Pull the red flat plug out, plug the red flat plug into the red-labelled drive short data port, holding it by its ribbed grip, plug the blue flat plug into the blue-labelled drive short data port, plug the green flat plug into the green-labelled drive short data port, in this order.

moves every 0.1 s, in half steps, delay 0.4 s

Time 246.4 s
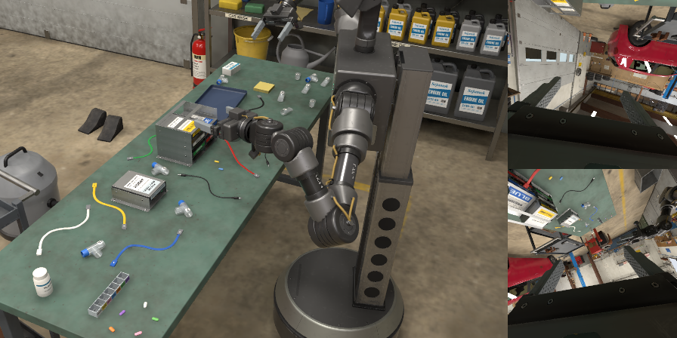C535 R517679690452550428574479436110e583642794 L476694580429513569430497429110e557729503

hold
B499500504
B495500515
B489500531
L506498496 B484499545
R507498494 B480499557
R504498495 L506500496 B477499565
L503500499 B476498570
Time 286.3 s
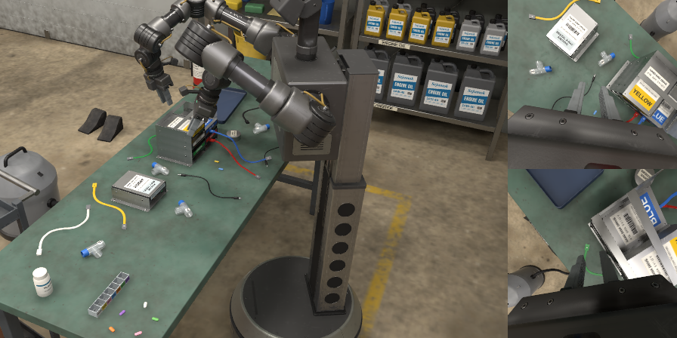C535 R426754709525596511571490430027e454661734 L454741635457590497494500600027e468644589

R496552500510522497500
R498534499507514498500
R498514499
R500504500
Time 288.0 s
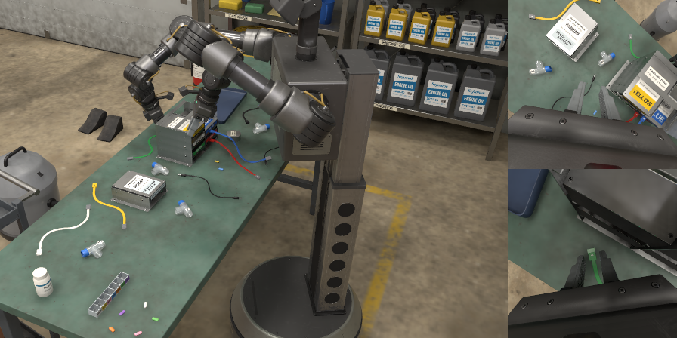C535 R423788711537592513533500405027e445689723 L454741635458590497494500600027e468644589

hold
hold
hold
hold
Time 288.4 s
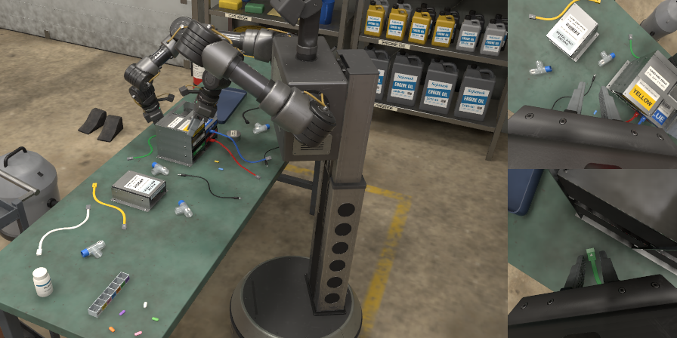C535 R423789711537592513533500405027e445690723 L454741634457590498494500600027e468644589

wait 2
R500484500
R500464500
R498436499499500504500
R498414499499500508500e516432527
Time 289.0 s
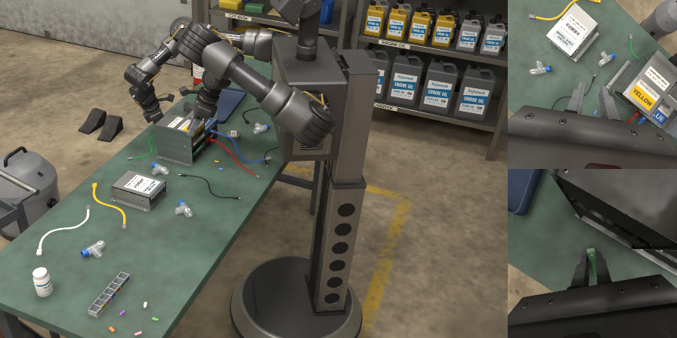C535 R423789711537592513533500405013e445690723 L454741634457590498494500600027e468644589

R496400499498500516500e527416542
R496394500497498525500e538414554
R494394500497498531500e548406554
R494396500499498532500e551410547
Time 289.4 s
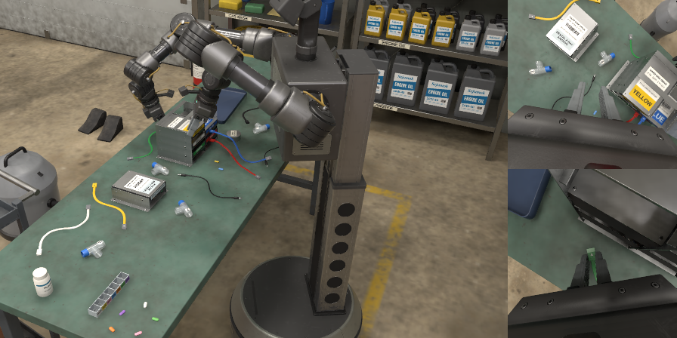C535 R423782711536593512533500405013e446685725 L454742635458591497494500600027e468644589

R492394499498498533500e555420546
R492394499496500533500e556434544
R492394499496500533500e556440540
R492394499498498533500
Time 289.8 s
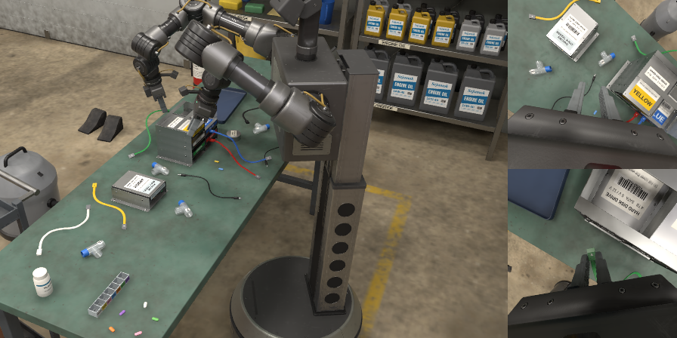C535 R422761711520597512533504406013e453666736 L454741635458591497494500600027e468644589

R492392499498498533500e559438524
R492394499499498532500e564436517
R492390499498498533500e564442517
R492390499498498533500e561456520
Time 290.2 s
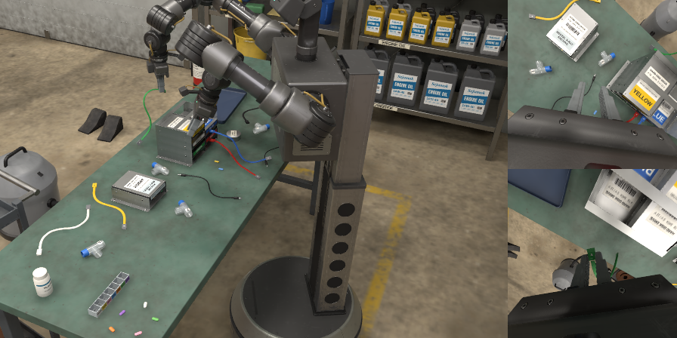C535 R420741711498599510532510406013e465651745 L454741634458591497494500600027e468644589

R492392499498498533500e557464519
R492396499499498532500e551470517
R494408500498498529500e544476514
R494424500498500523500e534482511
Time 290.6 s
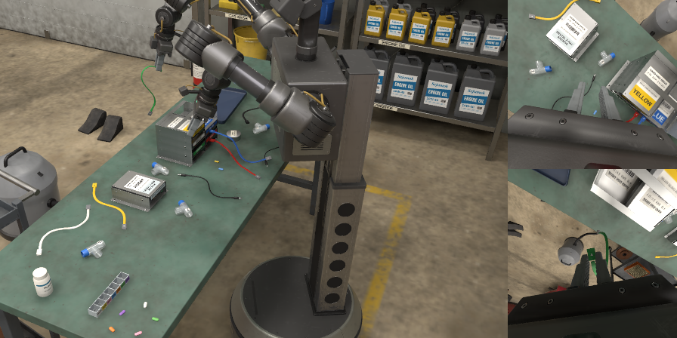C535 R419719711474596509530517406013e478639750 L454741635458591497494500600027e468644589

R496446499500500517500e524486505
R496464499500500511500e516490502
R498482499
R498494499499500502500
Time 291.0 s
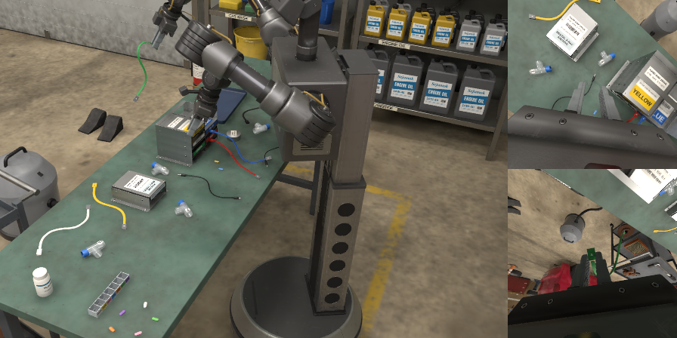C535 R417697711452588507527522406013e489632754 L454741635458590497494500600027e468644589

R500500500
hold
hold
hold
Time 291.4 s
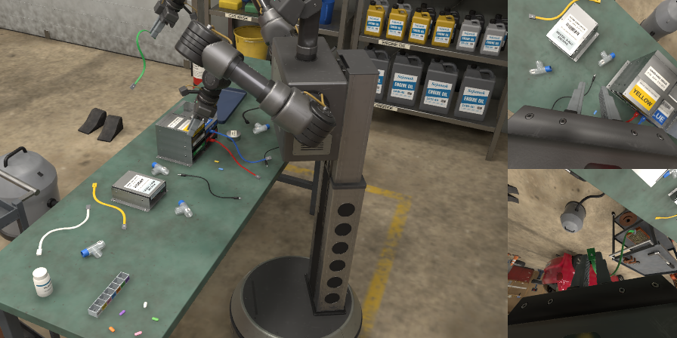C535 R416686711443582506525524406013e493630754 L454741635458590497494500600027e468644589

hold
hold
hold
hold
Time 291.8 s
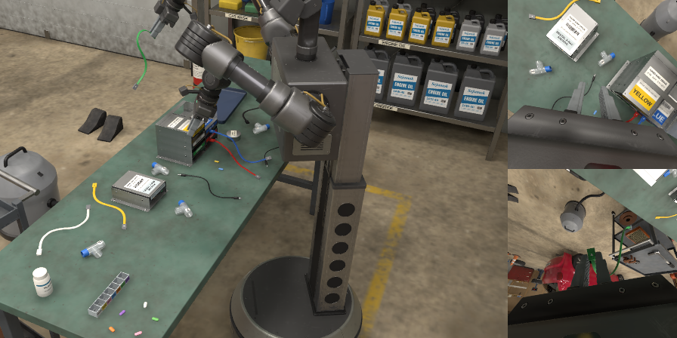C535 R416686711442582506524524406013e493630754 L454741635458590497494500600027e468644589

hold
hold
hold
hold
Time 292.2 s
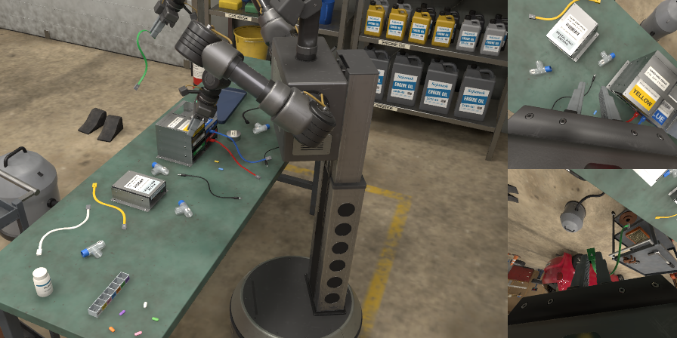C535 R416686711442582506524524406013e493630754 L454741635458590497494500600027e468644589

hold
hold
hold
hold
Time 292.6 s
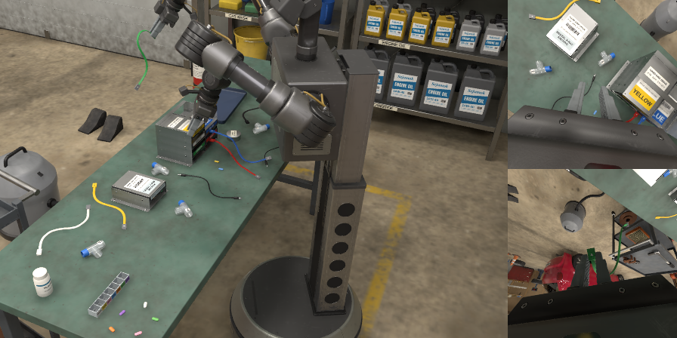C535 R416686711442582506524524406013e493630754 L454741635457590497494500600027e468644589

hold
hold
hold
hold
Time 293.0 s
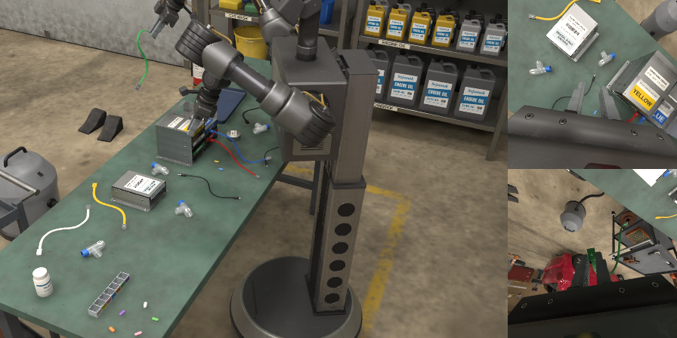C535 R416686711442582506524524406013e493630754 L454741635458590497494500600027e468644589

B499500501
B492500507
B481500518
B469499530
R510492495 B459499540
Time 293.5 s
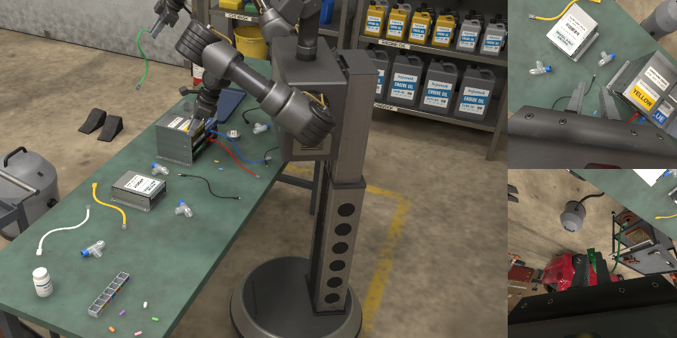C535 R416686711442582506524524406013e493630754 L454741635458590497494500600027e468644589

B450498547
L505496498 B444497554
R502500501 B439497559
L500500500 B435496561
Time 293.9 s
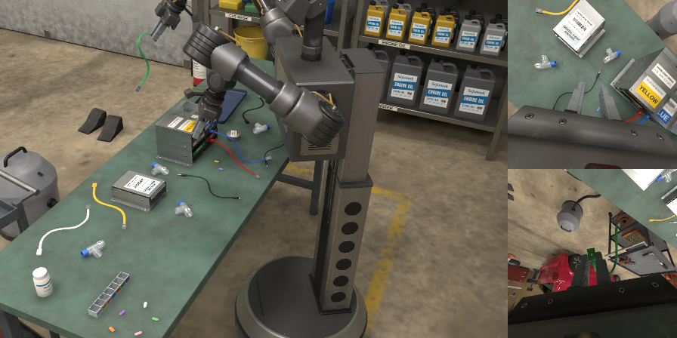C535 R419687705443582503529524407013e495630752 L461742630458591495489500599027e478644585

B435496561
R504498500 B437497559
B442497554
B447497550
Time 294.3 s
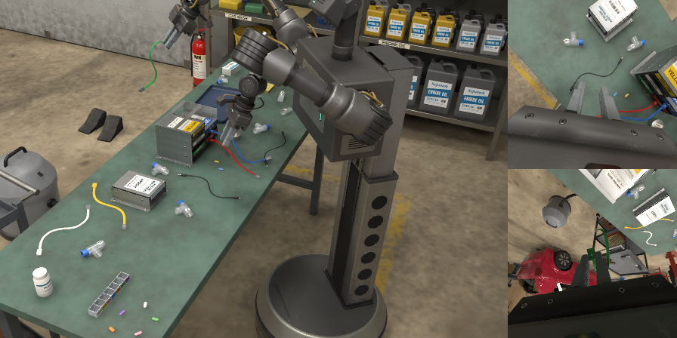C535 R434686684443582494544524413013e500630743 L487741618459591489473500596027e510644577

B456498541
R493504502 B466499531
R495502502 L496502500 B478499521
B489499510
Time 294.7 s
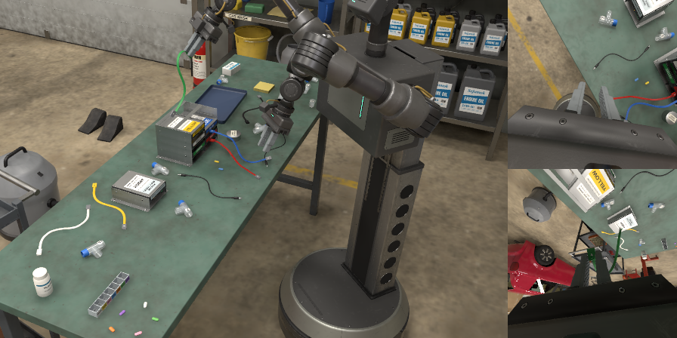C535 R452686668444581485557525421013e508630735 L515741611461590482458500591027e548644574

R494504500 L494504500
hold
hold
hold
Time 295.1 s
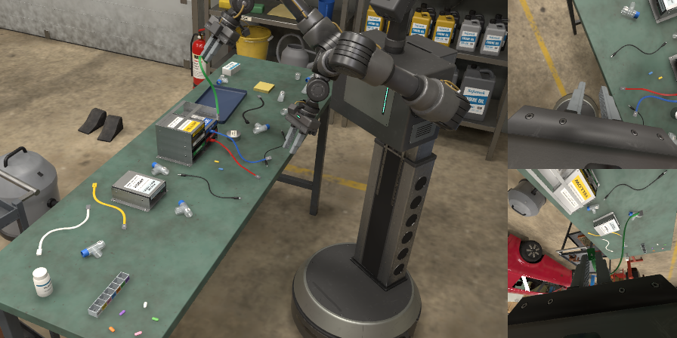C535 R467686658446581478566525429013e513630732 L537741609463590478447500585027e570644575

hold
R510500497508494501500 B500500500
R512506496518486502500
R522510493531476503500
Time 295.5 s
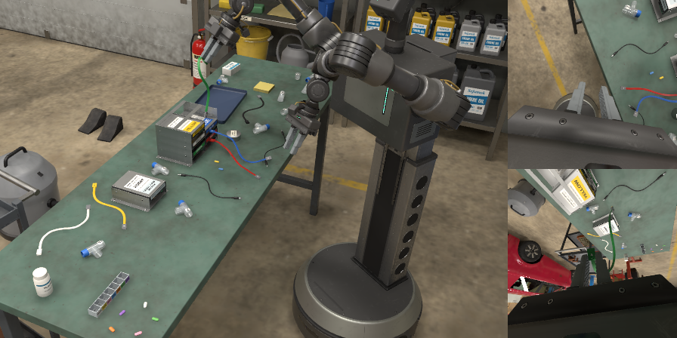C535 R466687658447582478566524429013e514630733 L536742609464591478447500585027e570644576

R533512491540468502500e522462453
R540512489546462502500e532452442
R543512488549460501500e531456439
R542514490548460498500
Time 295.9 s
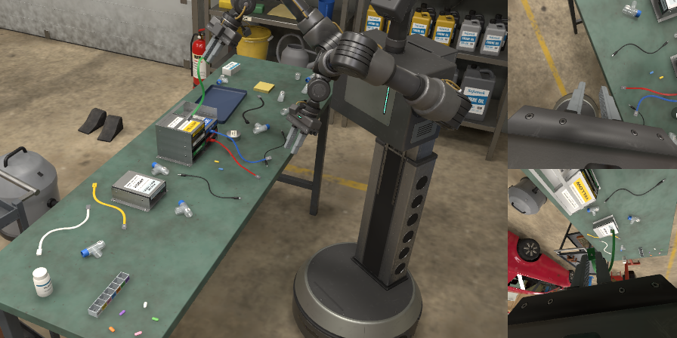C535 R468687657447582480569529434013e514629731 L537741609464590477447500585027e570644576

R538516490546460496500
R532524493547458494500
R531532492547458494500e513484436
R528544493544458491500e519484437
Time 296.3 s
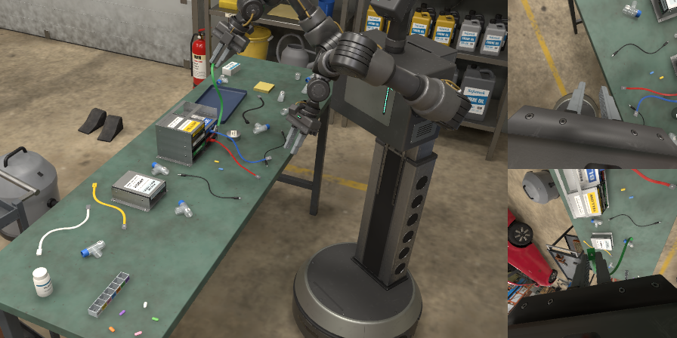C535 R476689655449586494582546466013e519621719 L537741609464590477447500585027e570644576

R523556496543456488500e510492440
R510576502537456486500e483514449
R496596505530458488500e458534457
R484608509523464489500e439556469
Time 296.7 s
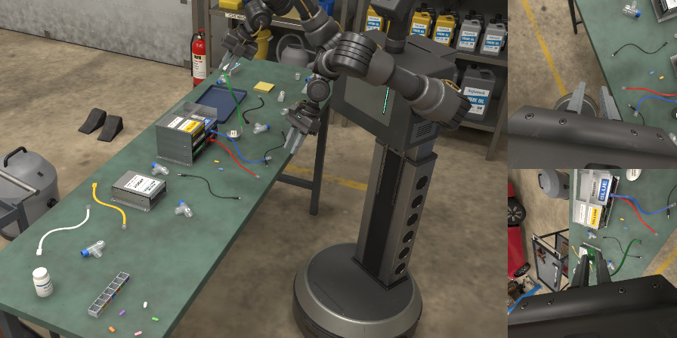C535 R483694654452587508587548508013e522617706 L537742609464590477447500585027e570644576

R477610511517470489500
R475608510512472490500
R477606511510472491500
R479606511510472491500
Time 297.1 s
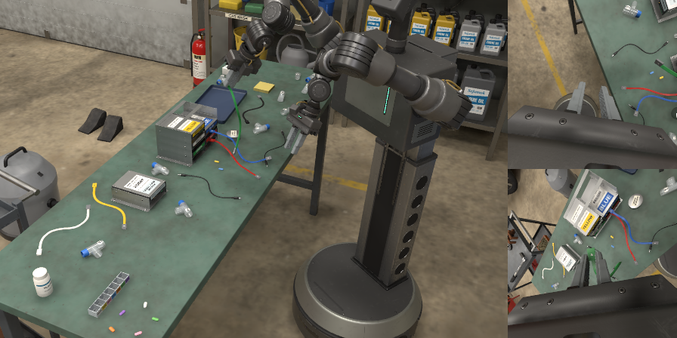C535 R486707653455588517583535543013e520619695 L537741608464590478447500585027e570644576

R477606511509474493500e440584495
R475608510509474493500e441592498
R475608510512472492500e446596501
R475608510512472492500e450604509
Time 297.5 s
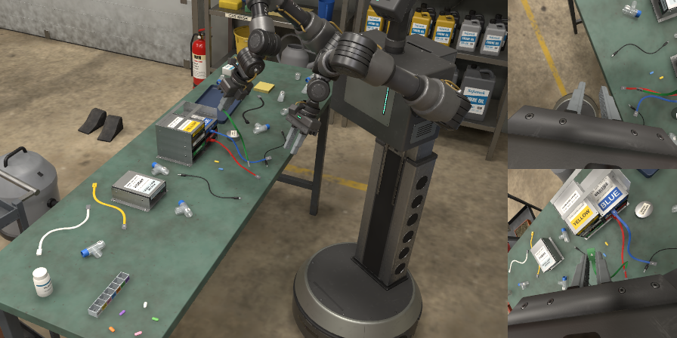C535 R480733656458589518572520567013e506633691 L537742609464590478447500585027e571644576

R475606510509474493500e458602515
R475600510507474494500e465604519
R474590512507476494500e473592526
R471562515506484496500e483566524
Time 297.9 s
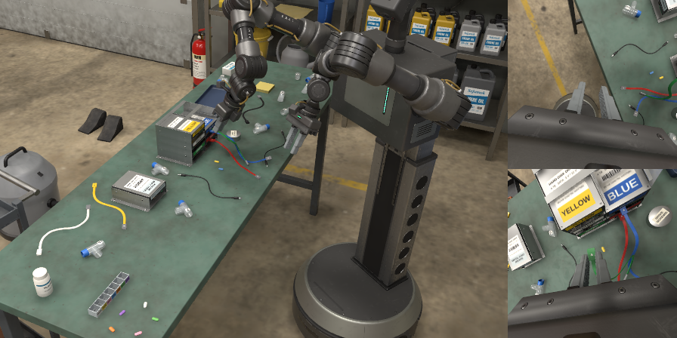C535 R475756658460590517558510581013e494652690 L537742609464590478447500585027e570644576

R467536515503492499500e490542528
R472514511500496500500e493526530
R482504508e496518522
R488498504e498508510
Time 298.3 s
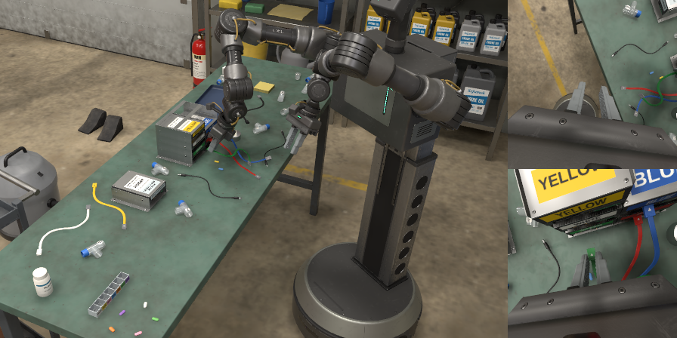C535 R470777660462591516542502591013e486673693 L537742609464590478447500585027e571644576

R493500502
R497500501
hold
hold
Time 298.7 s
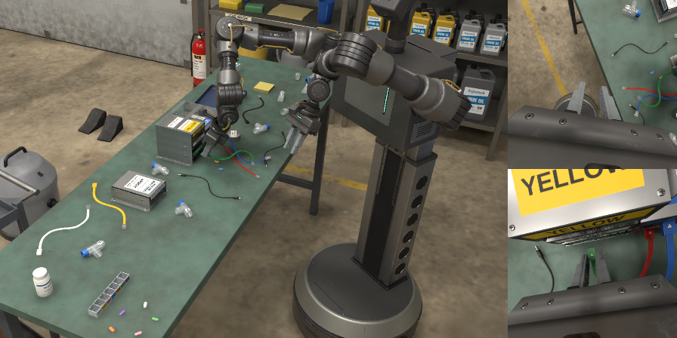C535 R465782663463591515538500592013e485680698 L537742609464590478447500585027e570644576

hold
hold
hold
hold
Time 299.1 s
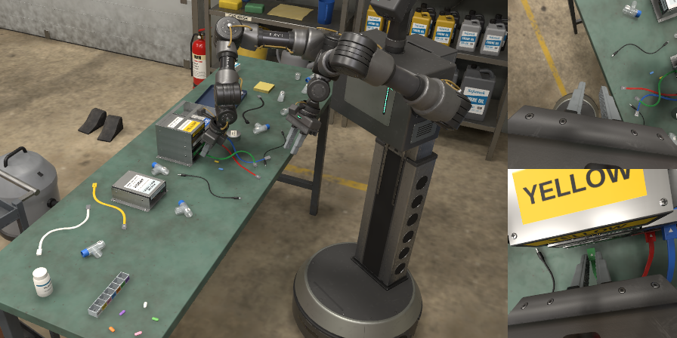C535 R463782663463591515538500592013e485680699 L537742609464590478447500585027e570644576

hold
hold
hold
R500500500
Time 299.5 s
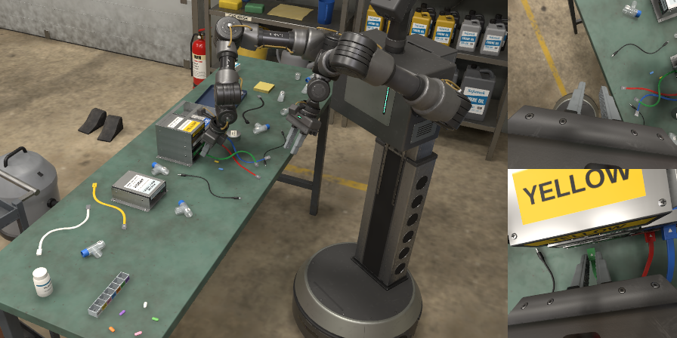C535 R463782663463591515538500592013e485680699 L537742609464590478447500585027e570644576

R497502501501498498500
R492504504
R490502505
R490500505
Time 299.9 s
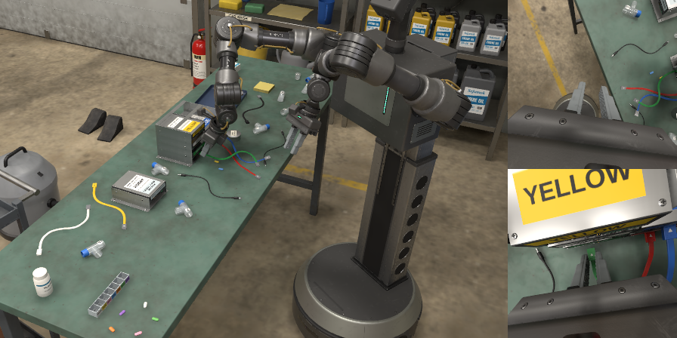C535 R463782663463591515538500592013e485680699 L537742609464590477447500585027e570644576

R490500505
R488500504
R487500506
R485500507
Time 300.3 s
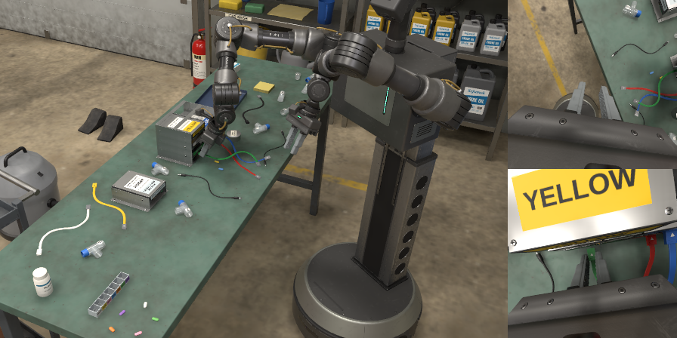C535 R462783664463592515538499593013e485680700 L537742609464590478447500585027e570644576

R483500506
R481500506
R480500508
R483500506
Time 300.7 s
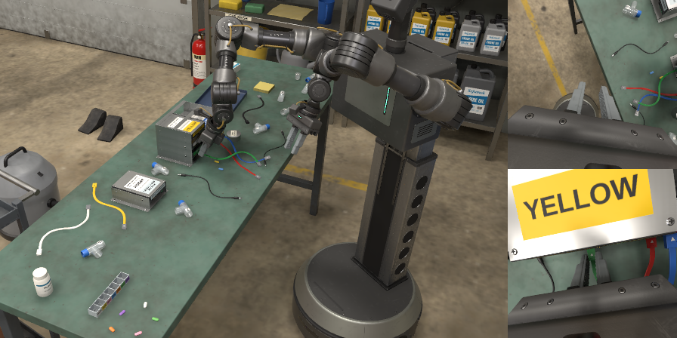C535 R461783664464592515538500593013e485681701 L537741609464590478447500585027e570644576

R480500508
R478500509
R497504501500500500500
hold
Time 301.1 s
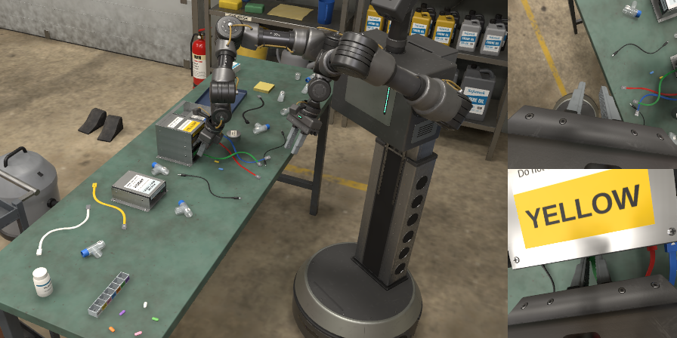C535 R460782665465592515538499593013e485681702 L537741609464590478447500585027e570644576

hold
hold
hold
hold
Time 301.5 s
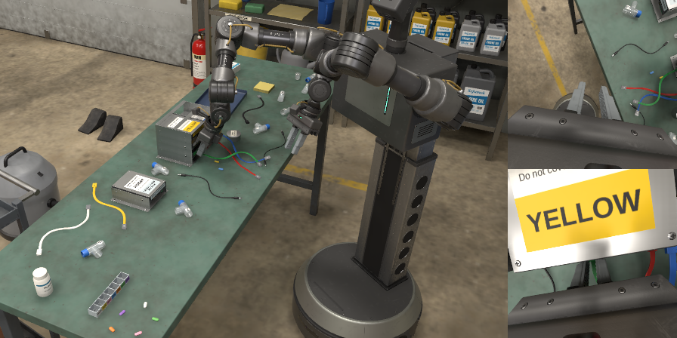C535 R460782665465593515538499593013e484681702 L537741608464590478447500585027e570644576

R502502501
R505502498
hold
hold
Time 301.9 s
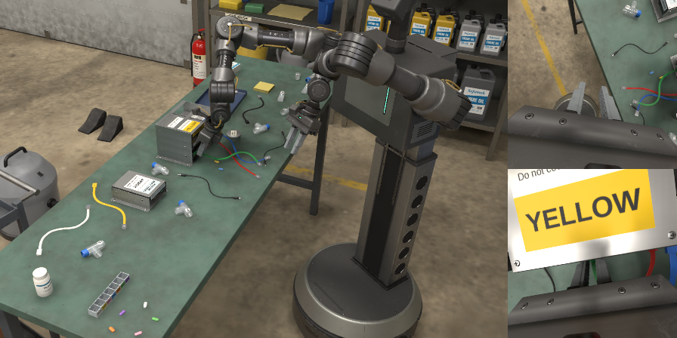C535 R460783665465593515538500593013e484681702 L537741609464590478447500585027e570644576

hold
R501498498500500500500
hold
hold
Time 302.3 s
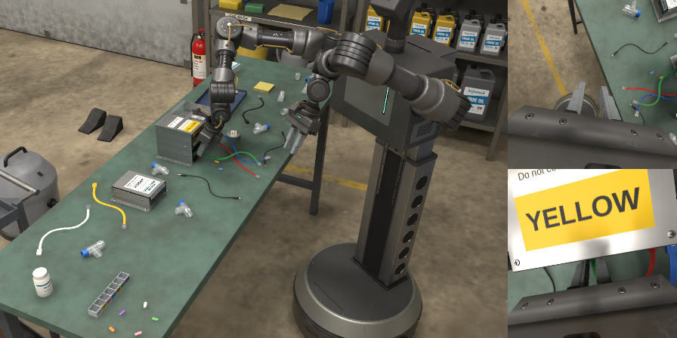C535 R460783665465592515538500593013e485681702 L537742609464590477447500585027e570644576

hold
R500500500
hold
hold
hold
R500500500500500500514
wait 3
R504496500
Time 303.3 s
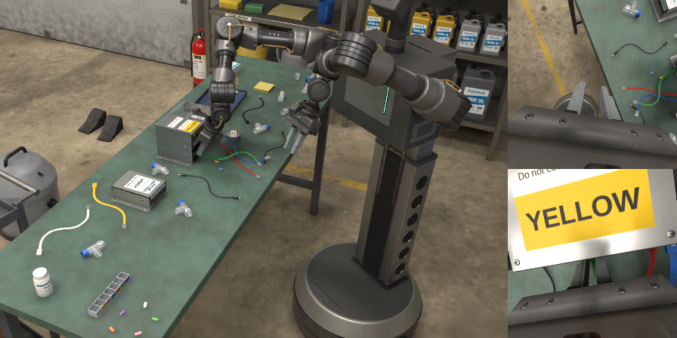C535 R460783665465592515538500593013e485681702 L537741609464590477447500585027e570644576

R513488494501500498500
R523476489
R533458485
R541442481
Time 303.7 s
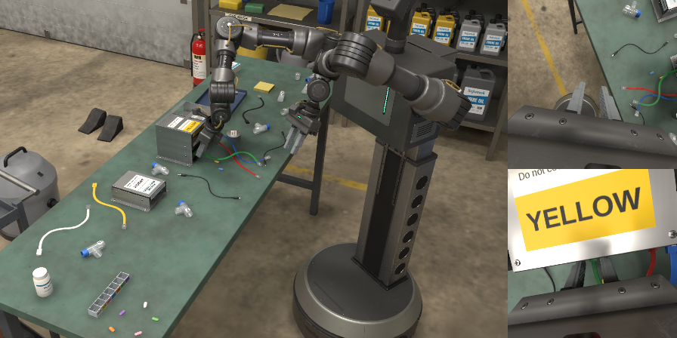C535 R460783665465592515538500593027e485681702 L537742609464590477447500585027e570644576

R546432479
R548428479e514438486
R551422478e522422474
R548420479500500500500e528418476
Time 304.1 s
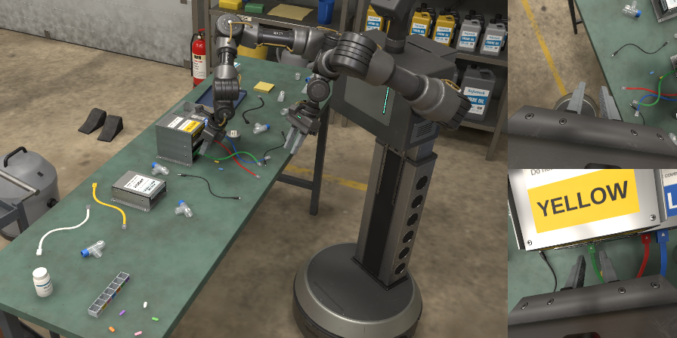C535 R464778663465593515538499593027e485677701 L537742609464591477447500585027e570644576

R544428480e529426479
R536440483e531430479
R525460490501500498500e523450485
R515476495e514472492
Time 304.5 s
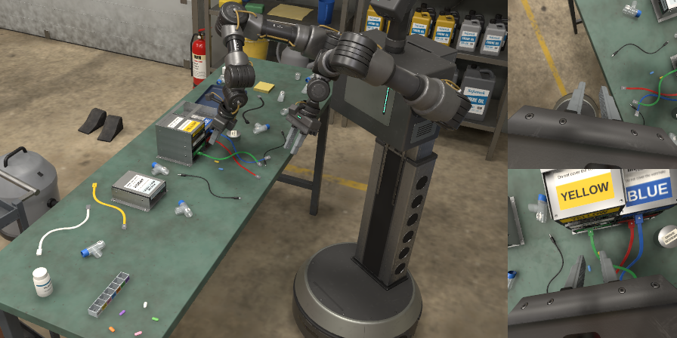C535 R474763659465593515538500593027e488665697 L537742609464591477447500585027e570644576

hold
hold
R500500500
hold
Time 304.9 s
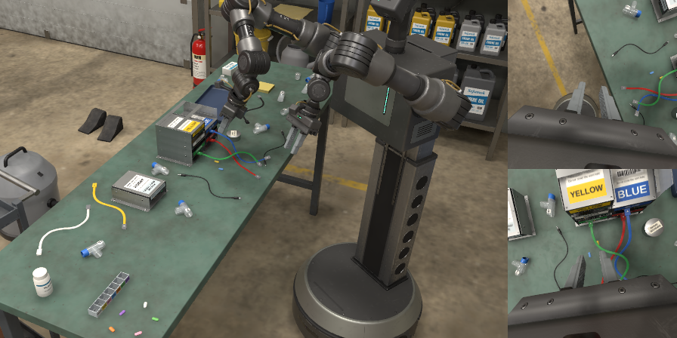C535 R482750655465593514537500593027e494651693 L537741609464590477447500585027e570644576

hold
hold
hold
hold
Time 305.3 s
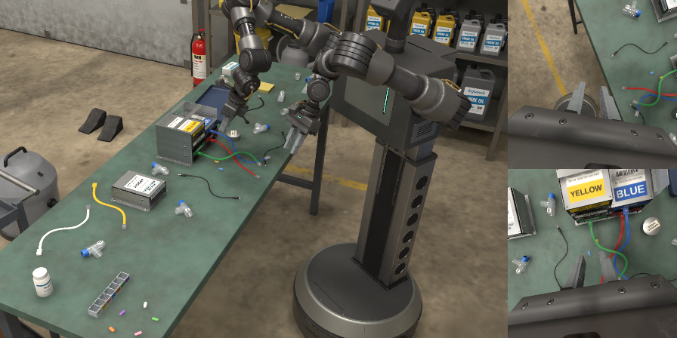C535 R482749655466593515537499593027e495650693 L537742609464591478447500585027e570644576

hold
hold
hold
hold
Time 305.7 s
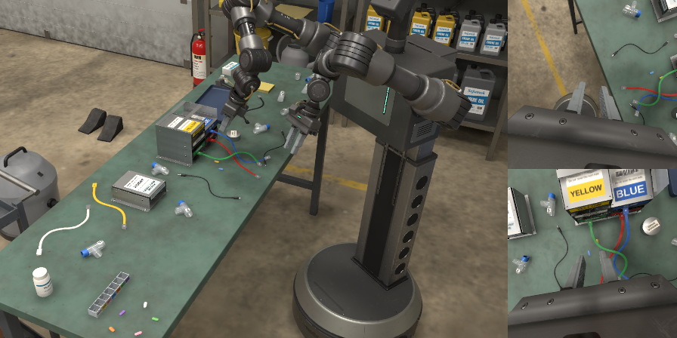C535 R482749655466593515537499593027e495650693 L537742609464590478447500585027e570644576

hold
hold
hold
hold
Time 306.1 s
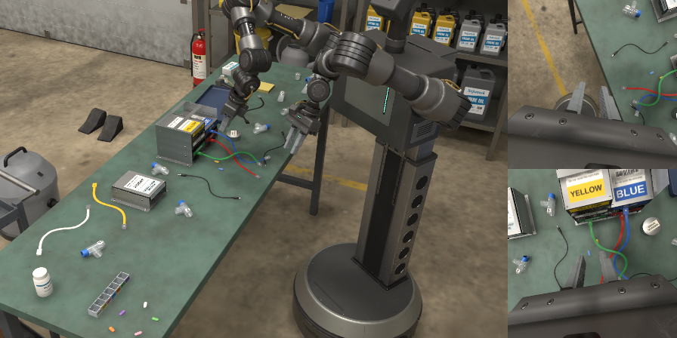C535 R482749655466593515537499593027e495650693 L537742609464590477447500585027e570644576

done
